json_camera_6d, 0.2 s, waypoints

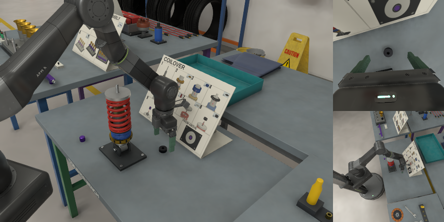R -10 113 1093, -2 85 53, 49 47 -73, 110. Base. Camera 724, 2 -85 -52
{"arm": {"position": [-0.010, 0.113, 1.093], "rotation": [0.870, -0.243, 0.430, 0.493, 0.469, -0.733], "gripper": 0.110}, "base": [0.000, 0.000, 0.000]}

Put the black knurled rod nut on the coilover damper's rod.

{"arm": {"position": [-0.013, 0.128, 1.102], "rotation": [0.870, -0.243, 0.429, 0.493, 0.469, -0.733], "gripper": 0.070}, "base": [0.000, 0.000, 0.000]}
